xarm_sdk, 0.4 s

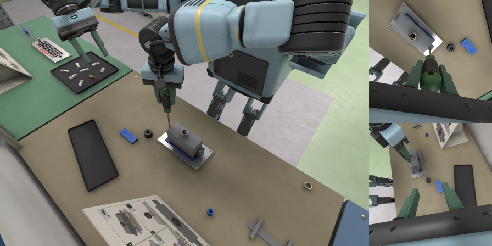R 503 -261 1167, 6 66 -75, 100 -9 1, 49. L 429 -50 1059, 0 0 -100, 48 -88 -1, 33. Base. Camera 731 288 1504, -47 -41 -78, -65 76 -1
right.set_servo_cartesian([502.8, -260.5, 1166.6, 179.3, -41.2, 85.6])
right.set_gripper_position(375)
left.set_servo_cartesian([429.1, -49.9, 1058.9, -179.7, 0.0, 28.9])
left.set_gripper_position(253)
base.move(0.0, 0.0, 0.0)

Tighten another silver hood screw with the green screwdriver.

right.set_servo_cartesian([503.3, -260.6, 1165.9, 179.4, -41.2, 85.5])
left.set_servo_cartesian([427.9, -49.4, 1054.5, -179.6, 0.0, 64.3])
left.set_gripper_position(3)
base.move(0.2, 0.0, 0.0)
